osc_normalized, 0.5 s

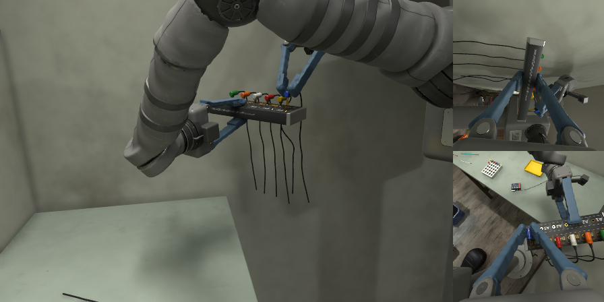R 328 271 315, -9 64 -77, 99 14 0, 9. L 441 306 262, 11 -99 10, -6 10 99, 24. Camera -161 899 417, 71 -65 -28, -69 -73 -5

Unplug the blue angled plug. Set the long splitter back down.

[0.000, 0.000, 0.000, 0.000, 0.000, 0.000, 1.00, -0.013, 0.123, -0.001, 0.018, 0.060, -0.003, 1.00]
